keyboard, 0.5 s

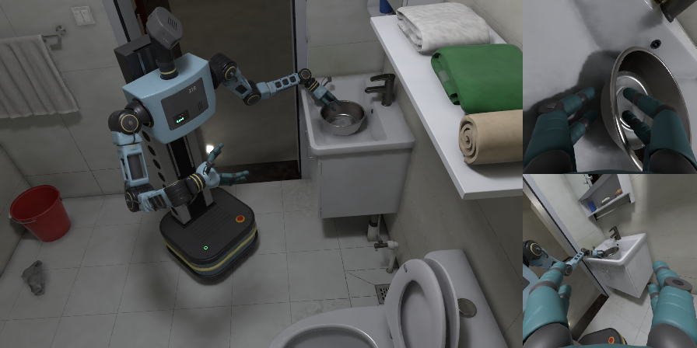R -188 878 982, 68 14 72, 62 41 -67, 112, tips 19 -66 131, 19 66 131, -19 66 131, -19 -66 131. L 262 1174 1687, 69 63 -36, 6 -55 -84, 35, tips 19 25 131, 19 -26 131, -19 -26 131, -19 26 131. Camera 1861, -7 69 72, 100 10 0

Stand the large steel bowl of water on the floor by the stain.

L> d1 f3 s1 x16 thumb 0 -6 0 index 0 7 0 middle 0 7 0 ring 0 -7 0
